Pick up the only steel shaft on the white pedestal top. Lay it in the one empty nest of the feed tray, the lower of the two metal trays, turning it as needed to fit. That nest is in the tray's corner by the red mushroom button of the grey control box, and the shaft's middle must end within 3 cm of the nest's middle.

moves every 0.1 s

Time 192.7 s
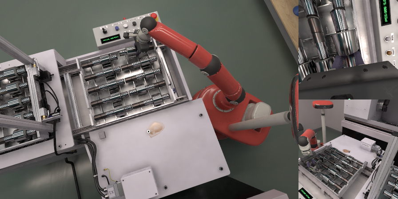C577 R480741376470595494469496595030e574711343

hold
hold
hold
R502494500
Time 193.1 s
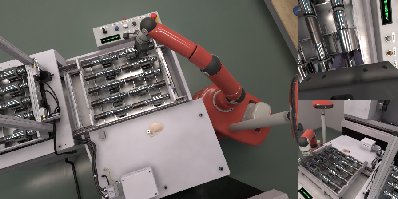C577 R480743376470595494469496595030e574710343

R502495500500500501504
R502496500
R501496500500500501507
R502497500
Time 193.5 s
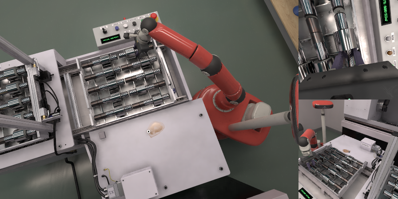C577 R480742376469595495470495595030e575710343

R501504500500500499510
R501505500500500499507
hold
hold
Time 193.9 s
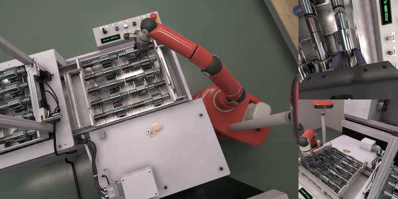C577 R480742376469595495470496595037e574710343

hold
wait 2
R502497501500500501500
R504491501499499503500
R508481502498499505500
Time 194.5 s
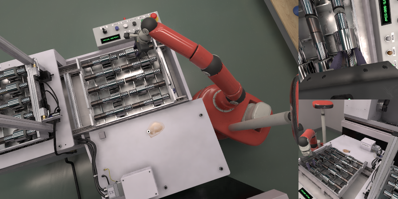C577 R481741376468594494470496595037e575709343

R512473502498500507500
R516468503497500510500
R520465504497499512538
R523467506497499511500
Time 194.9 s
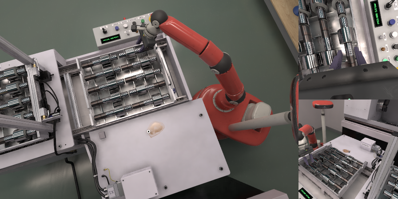C577 R486729378456589490470496595043e585702343

R522471505497500510540
R518479505497500508540
R514485504498500505538
R508493502499500503500
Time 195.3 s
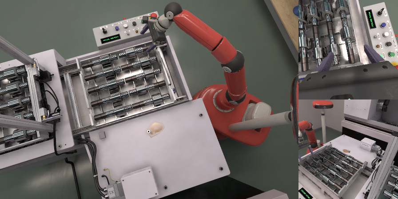C577 R493721379447583487470496595094e595697342

hold
hold
R501499501
hold
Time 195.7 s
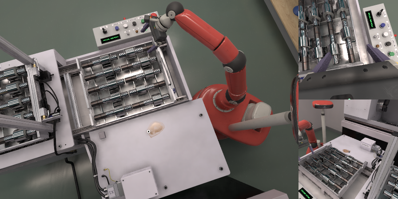C577 R494720379445582486470496595110e596696342

hold
hold
hold
hold
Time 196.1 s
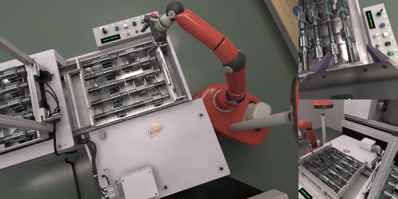C577 R494720380445582486470496595110e596696342

hold
hold
hold
hold
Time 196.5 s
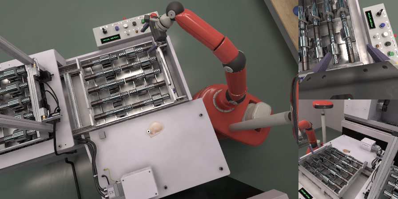C577 R494720380445582486470496595110e596696342

done
